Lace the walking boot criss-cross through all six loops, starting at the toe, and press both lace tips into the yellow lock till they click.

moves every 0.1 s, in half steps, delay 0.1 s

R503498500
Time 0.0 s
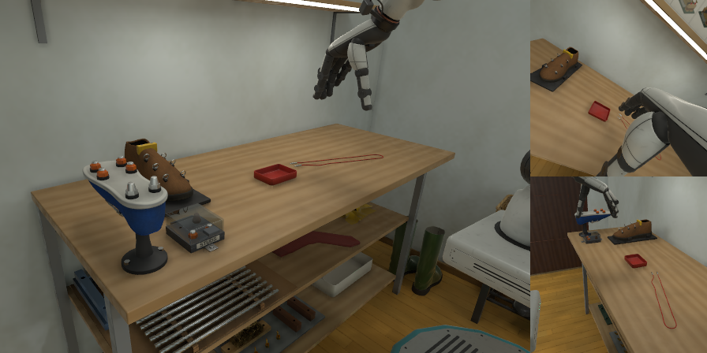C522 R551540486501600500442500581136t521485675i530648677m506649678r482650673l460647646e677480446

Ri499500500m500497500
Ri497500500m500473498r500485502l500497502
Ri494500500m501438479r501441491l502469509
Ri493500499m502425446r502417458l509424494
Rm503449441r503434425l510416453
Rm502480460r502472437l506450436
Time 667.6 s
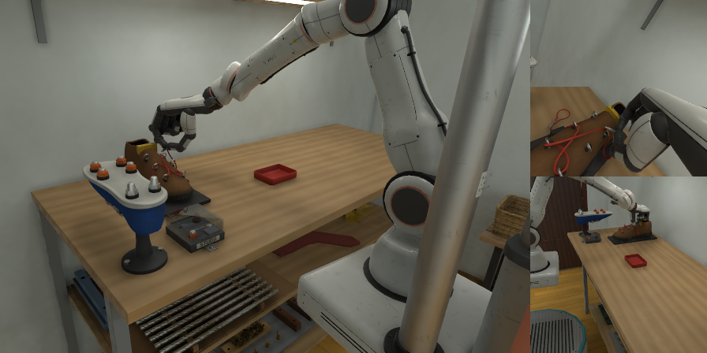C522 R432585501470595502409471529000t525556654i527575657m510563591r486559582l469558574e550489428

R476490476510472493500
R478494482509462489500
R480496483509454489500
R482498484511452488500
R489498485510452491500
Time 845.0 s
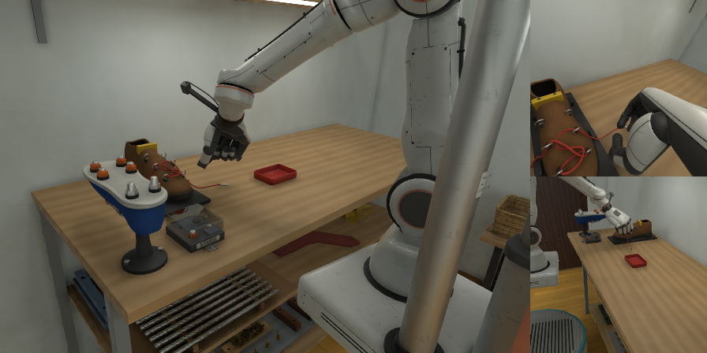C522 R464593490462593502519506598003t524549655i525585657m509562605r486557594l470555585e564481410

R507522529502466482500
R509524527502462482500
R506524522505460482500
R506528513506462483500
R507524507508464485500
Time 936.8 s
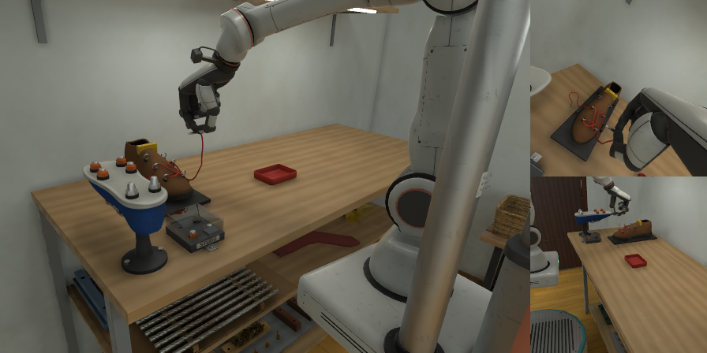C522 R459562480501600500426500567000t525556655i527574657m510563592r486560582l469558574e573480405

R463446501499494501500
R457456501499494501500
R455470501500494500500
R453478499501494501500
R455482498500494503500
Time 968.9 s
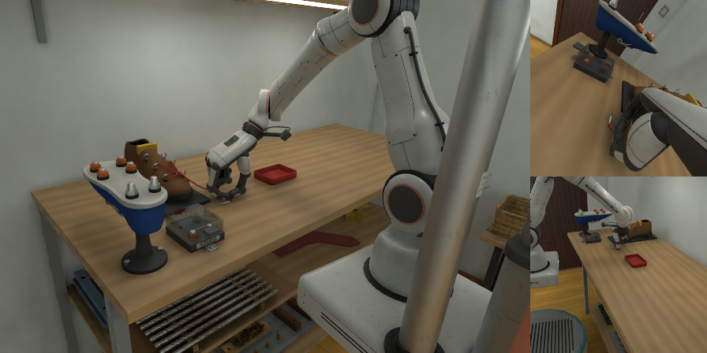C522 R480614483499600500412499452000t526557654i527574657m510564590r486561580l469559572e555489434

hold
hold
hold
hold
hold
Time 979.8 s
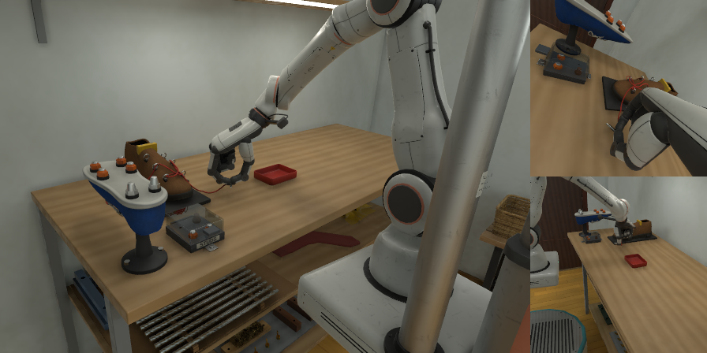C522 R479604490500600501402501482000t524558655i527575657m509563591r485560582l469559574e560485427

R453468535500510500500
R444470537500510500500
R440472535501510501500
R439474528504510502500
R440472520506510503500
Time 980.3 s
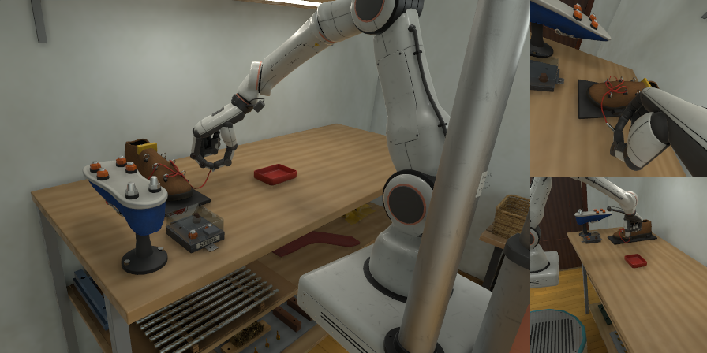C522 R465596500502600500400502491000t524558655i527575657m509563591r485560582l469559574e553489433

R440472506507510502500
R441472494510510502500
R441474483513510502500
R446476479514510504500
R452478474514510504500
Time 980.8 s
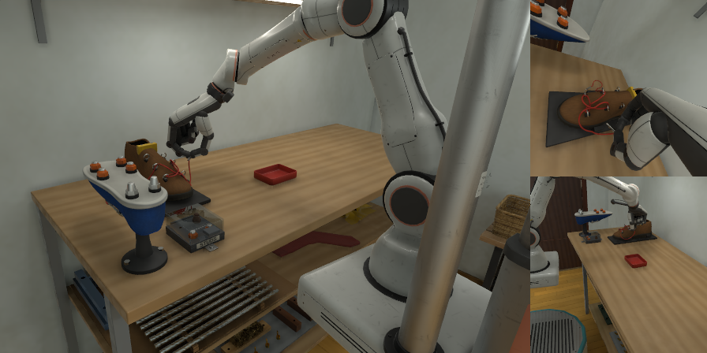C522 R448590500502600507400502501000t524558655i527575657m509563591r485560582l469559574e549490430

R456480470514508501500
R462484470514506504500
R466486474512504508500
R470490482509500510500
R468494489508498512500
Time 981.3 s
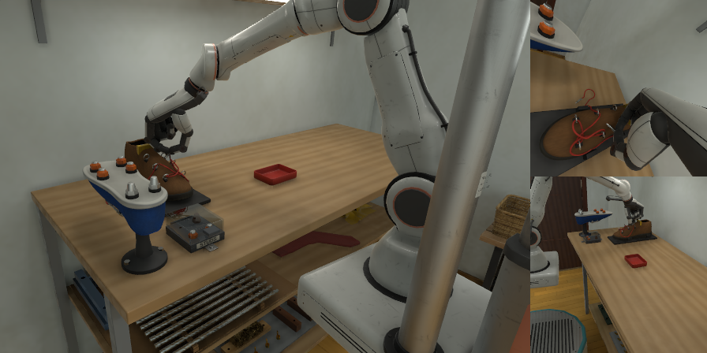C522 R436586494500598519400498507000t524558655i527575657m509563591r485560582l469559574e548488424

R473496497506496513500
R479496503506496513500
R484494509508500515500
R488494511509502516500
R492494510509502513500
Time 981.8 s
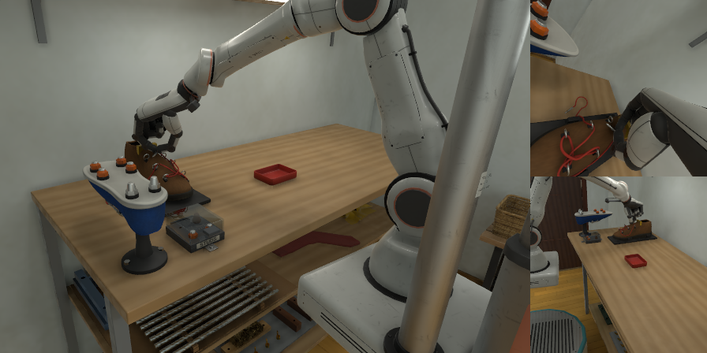C522 R428585495488596525401486505000t524558655i527575657m509563591r485560582l469559574e547488424

R497498506508502509500
hold
hold
R503496500
hold
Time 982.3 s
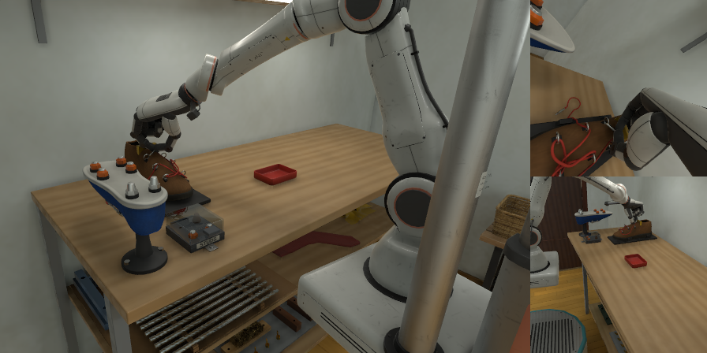C522 R427584496483594530402481505000t524558655i527575657m509563591r485560582l469559574e548488423

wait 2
R506492497
R510486496496500498500
R519476494490500495500
R527468491488500492500
R539460489482498489500
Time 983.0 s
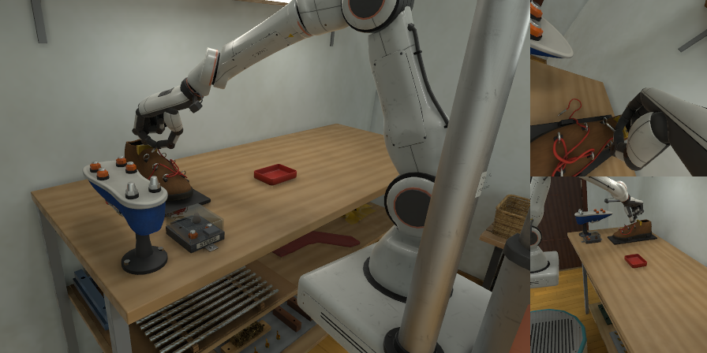C522 R430580494486596524401484506000t524558655i527575657m509563591r485560582l469559574e550487422

R549456488477498486500
R557452486477498486500
R560448480479496486500
R562446476484494488500
R562442473486494491500
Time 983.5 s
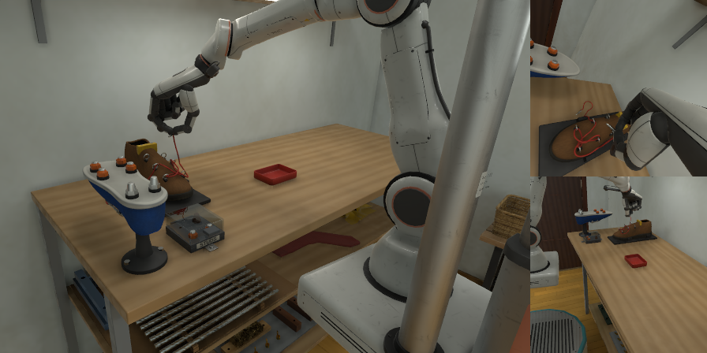C522 R445568489496600506400496505000t524558655i527575657m509563591r485560582l469559574e557484420

R554442473490496492500
R544440474492496494500
R529438476
R517440480
R509442481
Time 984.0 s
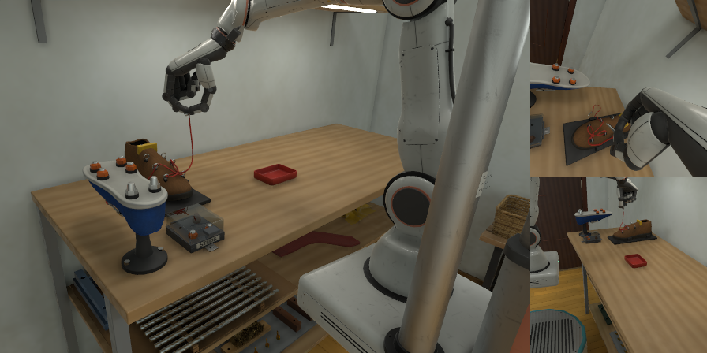C522 R455552482499600501400499503000t524558655i527575657m509563591r485560582l469559574e565482414

R506446483
R506458486
R505472490
hold
R501496499
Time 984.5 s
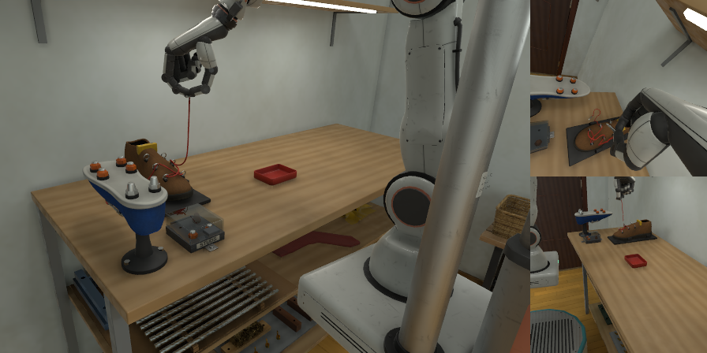C522 R456542479500600501400500502000t524558655i527575657m509563591r485560582l469559574e566481412

hold
hold
R503498500
hold
hold
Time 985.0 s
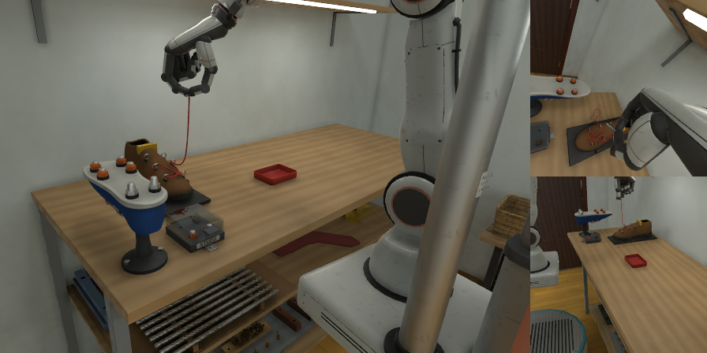C522 R456542479500600501400500502000t524558655i527575657m509563591r485560582l469559574e566481413

hold
hold
hold
hold
hold
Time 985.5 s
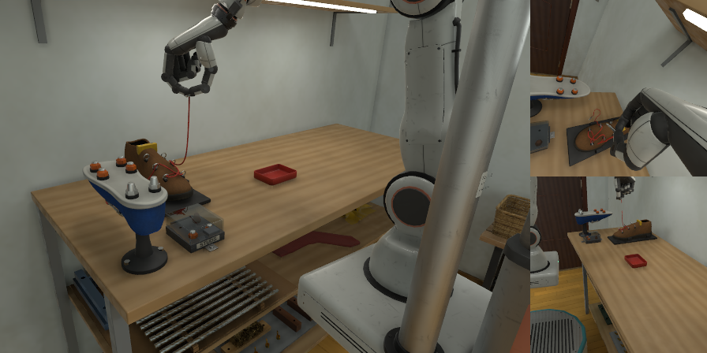C522 R456542479500600501400500502000t524558655i527575657m509563591r485560582l469559574e566481413

hold
hold
hold
hold
hold
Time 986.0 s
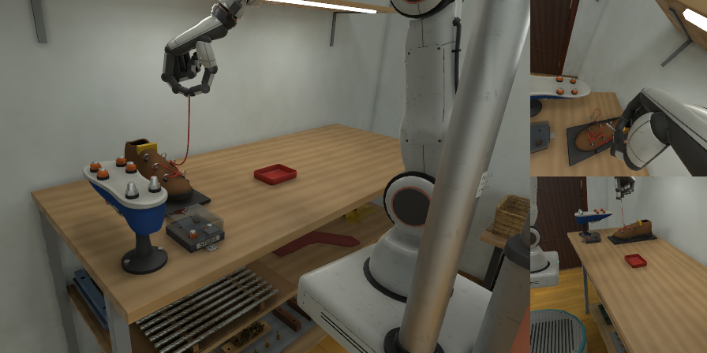C522 R456542479500600501400500502000t524558655i527575657m509563591r485560582l469559574e566481413

hold
hold
hold
R505502512
R509506524
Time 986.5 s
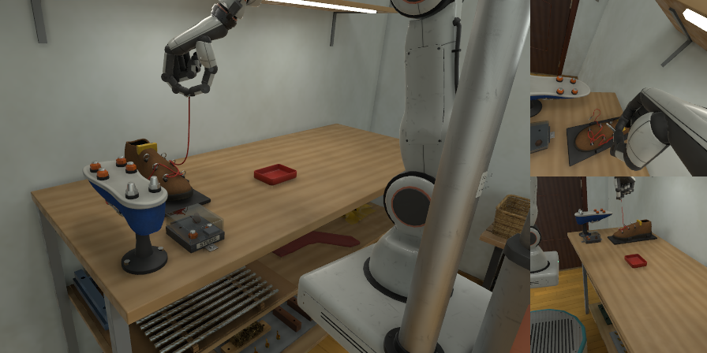C522 R456543480500600501400500502000t524558655i527575657m509563591r485560582l469559574e566482413

R515512543
R518518559499500499500
R521524568
R519532566
R517544560501498501500
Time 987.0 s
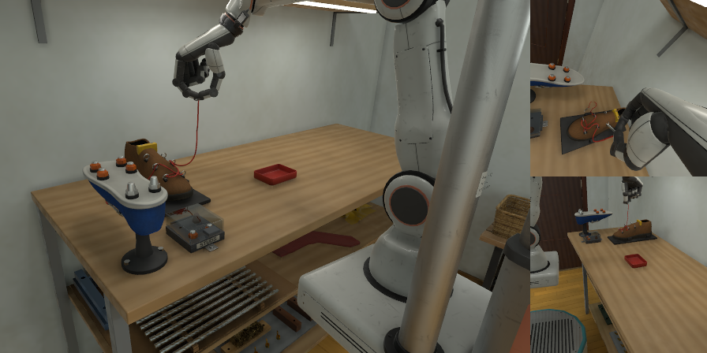C522 R460549496501600500400501502000t524558655i527575657m509563591r485560582l469559574e561484421

R514558552
R509570543501498499500
R504576534501496499500
R497578527
R489574515501498501500
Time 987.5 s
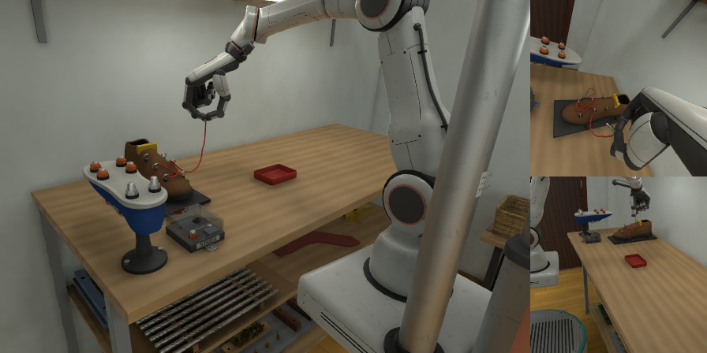C522 R462568507501600500400501499000t524558655i527575657m509563591r485560582l469559574e556488430

R477570502
R468566491
R461552481506502500500
R459540473510504502500
R454522464513506502500
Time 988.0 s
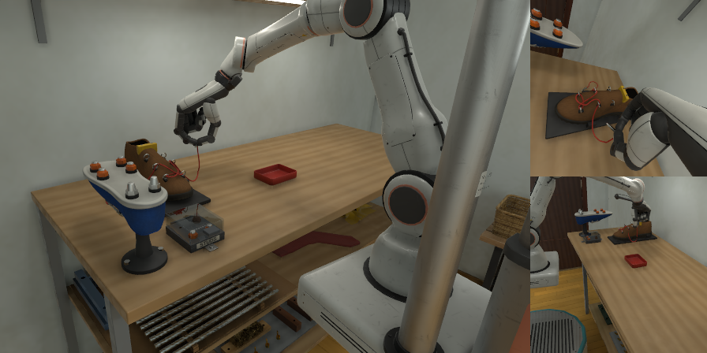C522 R453585505502600502400502500000t524558655i527575657m509563591r485560582l469559574e550490433

R452508459515506502500
R454496458517506501500
R457492461515506502500
R458488465513506505500
R462488470511504506500
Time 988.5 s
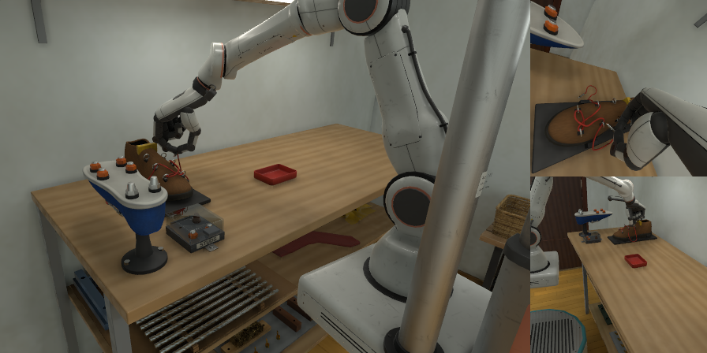C522 R440586496501599515400501506000t524558655i527575657m509563591r485560582l469559574e549488426

R464490478511502509500
R468492491509498513500
R472492499508496515500
R477494505508498515500
R484496509509500516500
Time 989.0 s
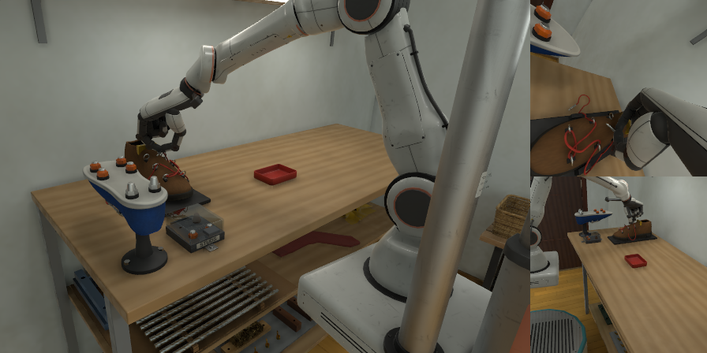C522 R431584494492597523401490505000t524558655i527575657m509563591r485560582l469559574e548488424

R487496512510500517500
R488494511512500516500
R490496509511500512500
R495498507507500507500
R498498504504500504500
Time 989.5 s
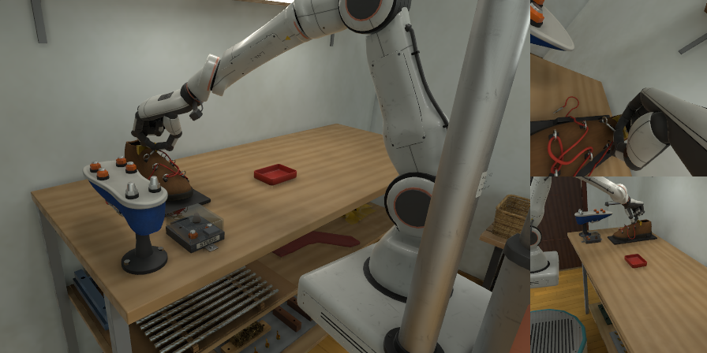C522 R427584498481593532402479503000t524558655i527575657m509563591r485560582l469559574e548488424

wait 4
R503496500
hold
hold
hold
R501494499496498501500
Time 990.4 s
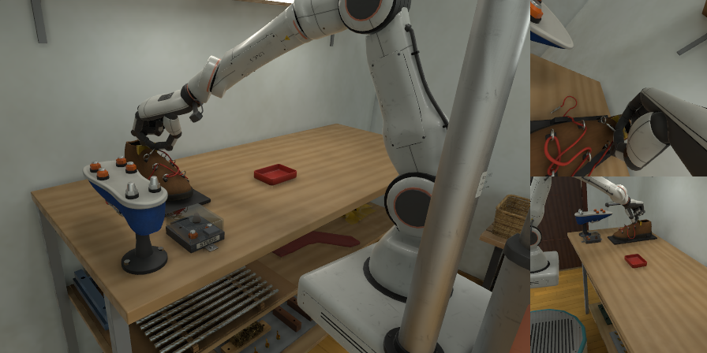C522 R426584498480592532403478503000t524558655i527575657m509563591r485560582l469559574e548488424

R503492497490496501500
R504492499483494502500
R503494497479492503500
R500494494479486503500
R498494491483480502500
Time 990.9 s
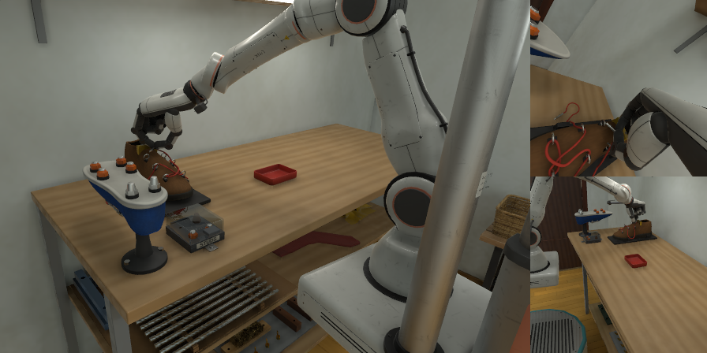C522 R426583496477596517403476499000t524558655i527575657m509563591r485560582l469559574e547490428

R496496490489478499500
R493498490494478500500
R496496493497482500500
R497496497499486501500
R499498499
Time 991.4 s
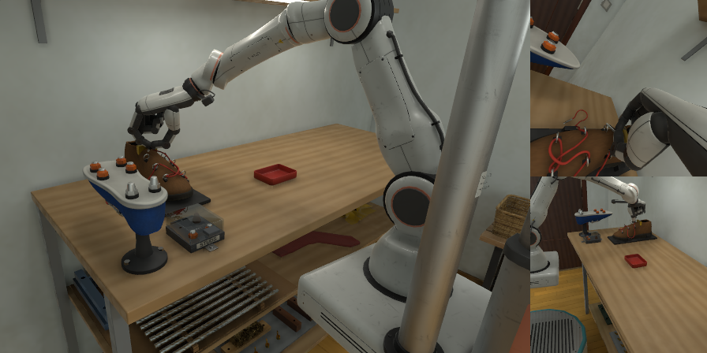C522 R424582494475596508404476483000t524558655i527575657m509563591r485560582l469559574e544493433

hold
hold
hold
R503498500503500500500
R501496504508500500500
R498496507517502501500
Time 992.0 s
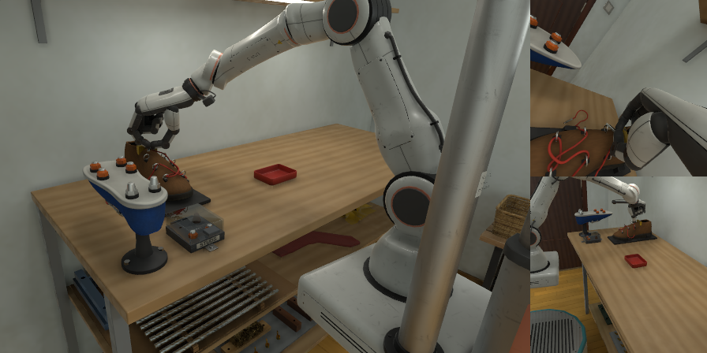C522 R424583494475596510405477482000t524558655i527575657m509563591r485560582l469559574e544493433

R497496508524500503500
R497498506527498503500
R497502506530496503500
R496504501528492504500
R497506497525490504500
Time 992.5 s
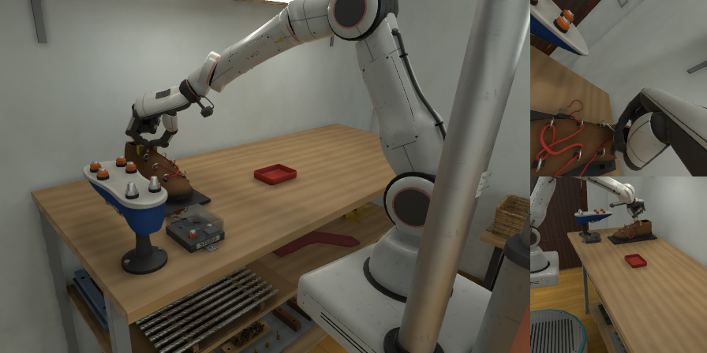C522 R422583497471590532406480473000t524558655i527575657m509563591r485560582l469559574e545491429

R500506497518492502500
R500502497513496502500
hold
hold
hold
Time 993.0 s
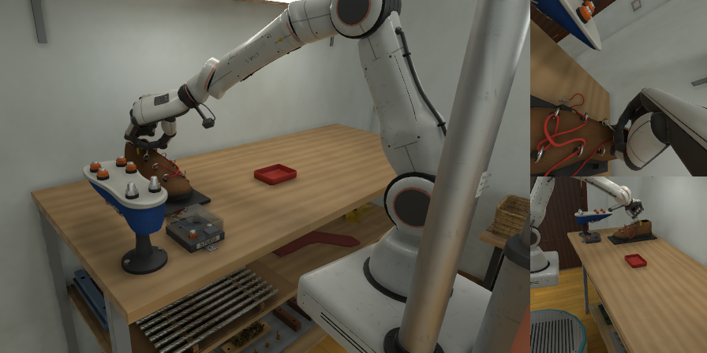C522 R421584497469586540407481468000t524558655i527575657m509563591r485560582l469559574e545490427

R503498497500498500500
R503498497500498497500
R502500496499500496500
R502500493499500496500
R500500492500498494500
R502498493500498494500
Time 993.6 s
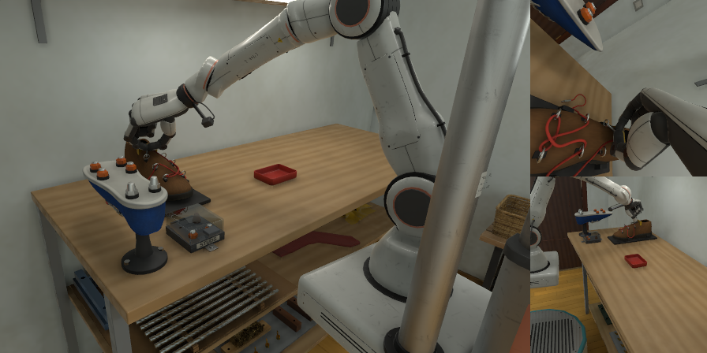C522 R421584496471587539407484467000t524558655i527575657m509563591r485560582l469559574e545490427

R502500496499498496500
R503500497
R503498497499500499500
hold
hold
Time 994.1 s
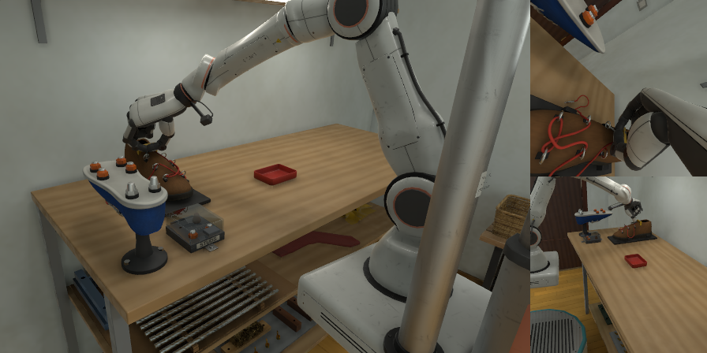C522 R421585495474589538407487466000t524558655i527575657m509563591r485560582l469559574e544491427

hold
R501498499500500497500
R501500499500502494500
R500500494499504490500
R502502493499504484500
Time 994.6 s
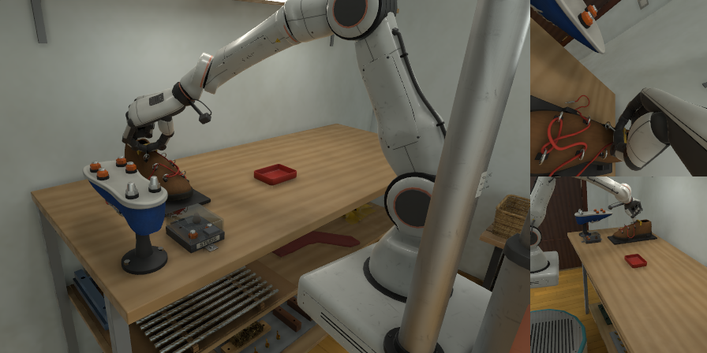C522 R421585495477589538406490467000t524558655i527575657m509563591r485560582l469559574e543491427

R500500492498506483500
R502500493498510483500
R503500494495514483500
R502500496492518483500
R501500499492520485500
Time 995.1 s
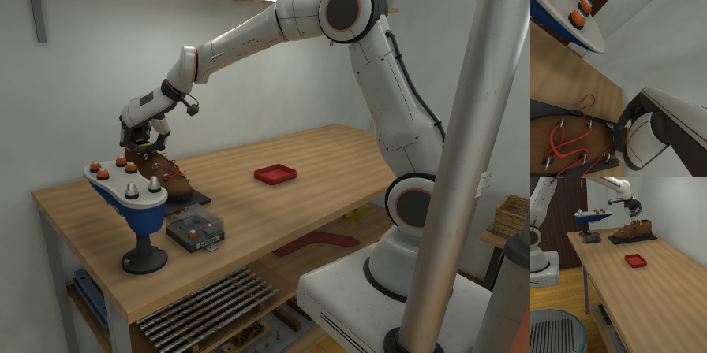C522 R422586493495593536403504476000t524558655i527575657m509563591r485560582l469559574e538493427

R501500499493518490500
R504500499495512491500
R504498499497508494500
hold
Rt501504498m500500501
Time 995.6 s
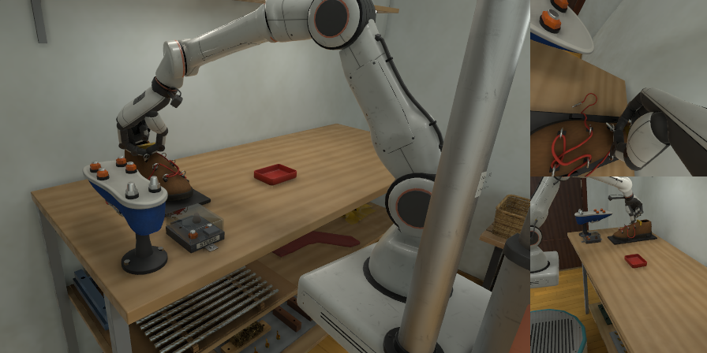C522 R423587492507595531401512488000t524558655i527575657m509563591r485560582l469559574e536495428

R503498500500500500500l501499501
Rr500500501
Rm500500501
Rt500501498i500499498m500500503r500499503l501499502
Rt500495499i499505499m500499507l501498505
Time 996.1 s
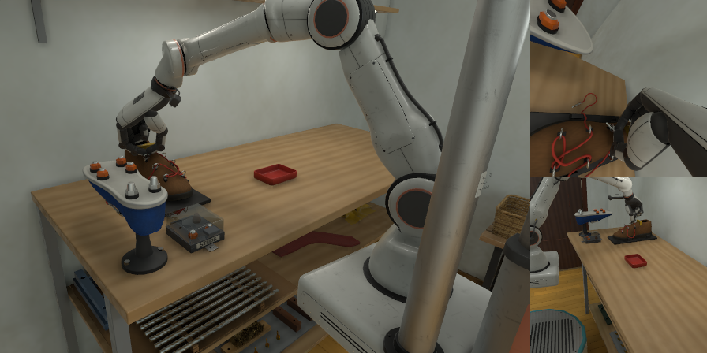C522 R423587492507595531401512488000t524558655i527575657m509563593r486560583l469558575e536495428

Rt500491500i499509500m500501507r500498509l500499504
Ri499508501m500499509l500499503
Rm500498506r500499507l500500502
Rm500499504r500500503l501500502
Rl501500502
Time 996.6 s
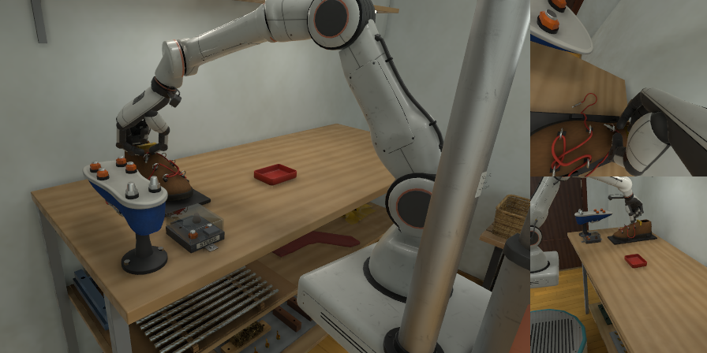C522 R423587492507595531401512488002t524549655i525584657m509561604r486557593l469556581e536495428

Rl501500502
Rl500500502
Rl500500502
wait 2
R501494499i500501500
R502488496
R502484490503500500500
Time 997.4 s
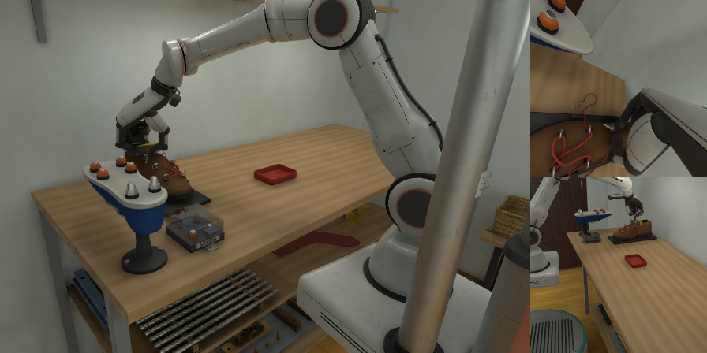C522 R422586492507595531401512488003t524549655i525585657m509562605r486557594l469556584e536495427

R501484483509498498500
R500490476516496497500
R501498472523494495500
R501508472527494494500
R503512476527494494500
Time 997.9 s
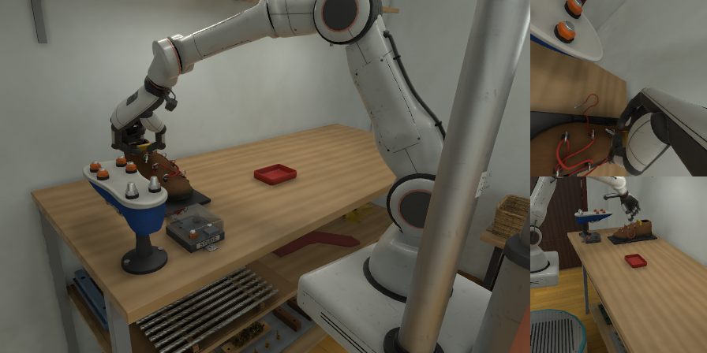C522 R422584487509588546402517487003t524549655i525585657m509562605r486557594l469556584e538492421

R504516483524494494500
R503514492517496495500
R503512500509498498500
R504510507
R504506507
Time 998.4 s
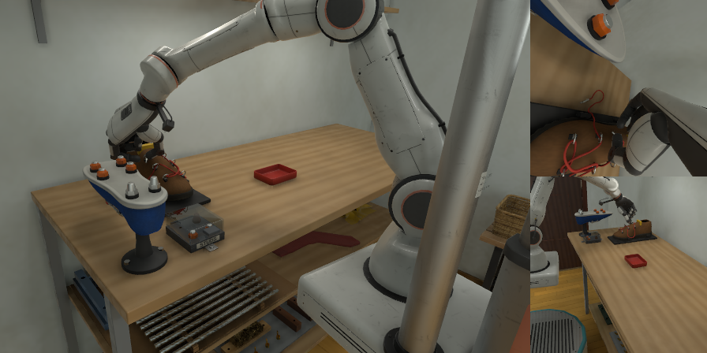C522 R422588486510581558404522486003t524549655i525585657m509562605r486557594l469556584e537492419

R504502504
hold
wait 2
Rt500505500i500494500
hold
Rt500505500i501494500
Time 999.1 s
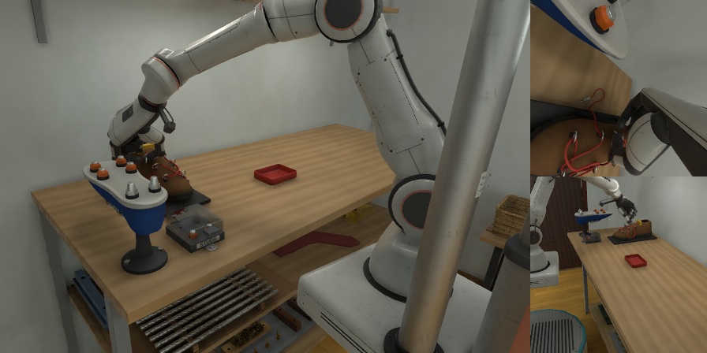C522 R423589487510581558404522486000t524551655i525582657m509562605r486557594l469556584e537492419

Rt500499499i501494499
Ri501494499
Rt500502499i500498499m500500499r500500499
Rt500505499i500497498m500500496r500500496l501500497
Rm500500495l501501496
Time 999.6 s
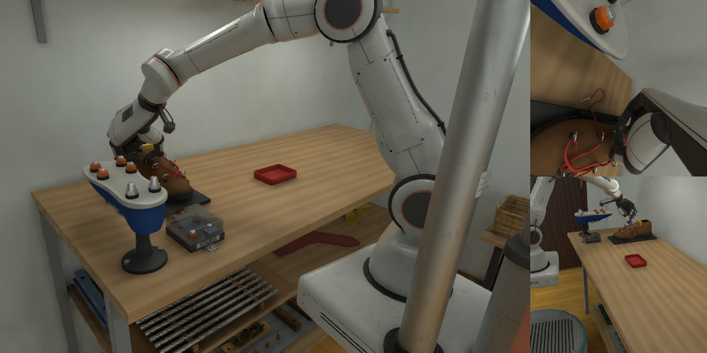C522 R422589487510581558404522486000t524553655i526577657m509562604r486557593l469556584e537492419

Rt501505498i501497498m500500495r500500496
Rt500503499i500499499m500500495r500500496l501501497
Ri500499500m500500496r500500496l500501497
Rr500501497
Rl500500499
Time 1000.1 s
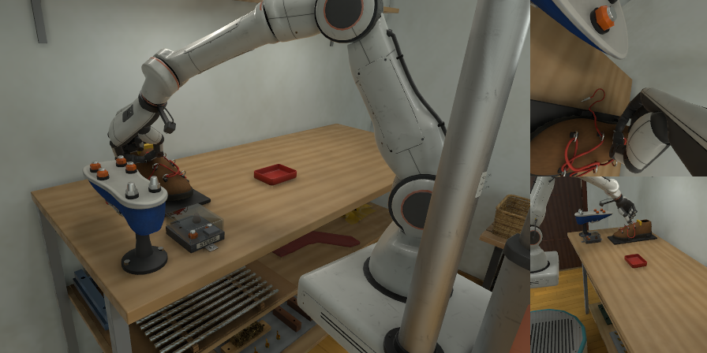C522 R423589487510581558404522486000t524554655i527575656m510562596r486557587l470558578e537492419

R503498500500498500500i500499499r500501499
R503498500497494497500t501504498m500501498r500501498l501500499
R504498499495488494500i501498499m500501497r500501497l501500498
R506500497492482491500l500501498
R504500496489478488500m500500498r499501497l500501498
